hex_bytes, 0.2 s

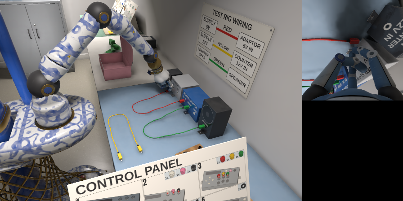R 124 635 971, 44 88 14, 84 -47 28, 10, tips 0 25 103, 7 3 145, -7 2 145. Base. Camera 669, 2 60 80, 100 -4 0

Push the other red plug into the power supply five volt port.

8057CA7E5800800800FFF8007F783F800800800800800800800800800
